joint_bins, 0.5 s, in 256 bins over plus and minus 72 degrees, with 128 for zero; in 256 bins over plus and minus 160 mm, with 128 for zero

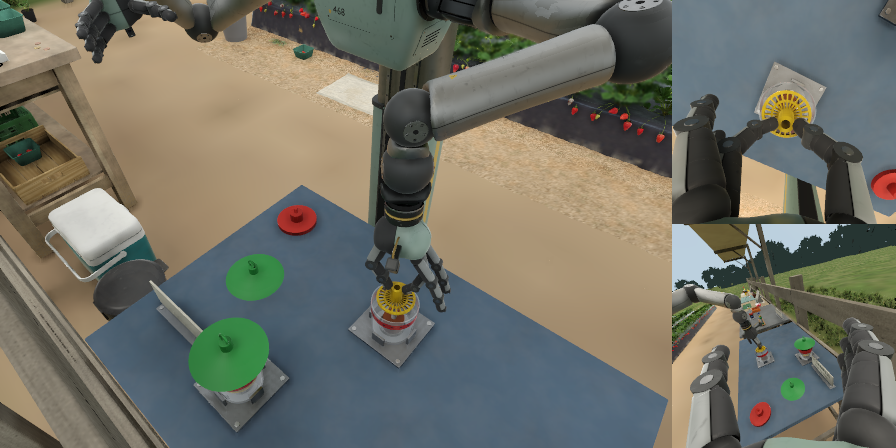R joints 35 46 1 107 -68 27 162, 560 -173 462, 29 95 -7, 94 -30 -14, 126, tips 0 -75 145, 23 74 147, 0 74 147, -23 74 147. L joints 110 64 -123 113 -74 -8 -112, 482 399 142, 12 13 -98, 38 -92 -8, 15, tips 0 19 144, 23 -79 145, 0 -14 146, -23 -79 145. Torso joints 820. Camera 871 627 748, -50 -49 -72, -68 73 -2

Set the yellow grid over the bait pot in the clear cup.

128 128 128 128 128 128 128 255 128 128 128 128 128 128 128 128 128 128 128 128 128 128 124 127 134 128 126 1 128 128 128 128 128 128 128 128 128 128 128 128 127
